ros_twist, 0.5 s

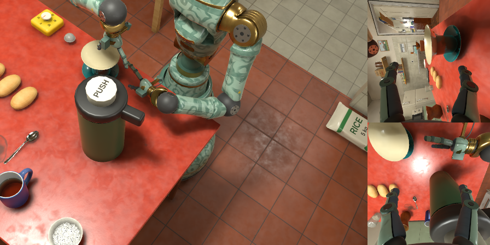R 386 -83 1039, 0 0 -100, 0 100 0, 83, tips 0 -50 96, 0 49 97. L 316 -71 889, -15 -97 -21, 10 20 -98, 83, tips 0 50 96, 0 -49 97. Camera 936 370 1918, -49 -17 -85, -56 81 16

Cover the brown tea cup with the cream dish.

finished: true
